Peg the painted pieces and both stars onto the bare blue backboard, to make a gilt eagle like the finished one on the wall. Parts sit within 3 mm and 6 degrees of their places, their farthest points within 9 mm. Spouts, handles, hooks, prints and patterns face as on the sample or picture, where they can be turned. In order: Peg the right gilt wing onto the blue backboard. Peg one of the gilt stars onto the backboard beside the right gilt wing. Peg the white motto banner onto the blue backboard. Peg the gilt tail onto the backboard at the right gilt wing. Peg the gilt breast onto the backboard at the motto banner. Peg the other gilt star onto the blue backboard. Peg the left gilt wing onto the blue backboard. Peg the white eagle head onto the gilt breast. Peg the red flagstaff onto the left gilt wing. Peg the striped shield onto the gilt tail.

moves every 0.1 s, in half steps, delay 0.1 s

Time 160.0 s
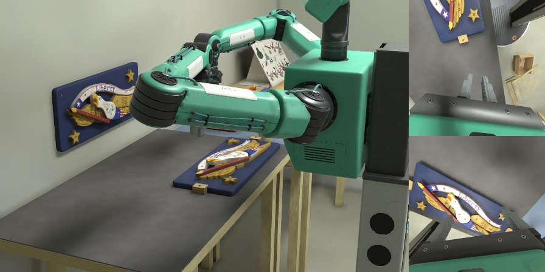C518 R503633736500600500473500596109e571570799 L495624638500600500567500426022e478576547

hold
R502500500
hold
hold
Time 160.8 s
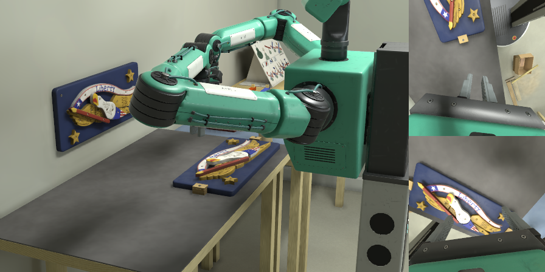C518 R503633736500600500473500596109e571570799 L495624638500600500567500426022e478576547

done
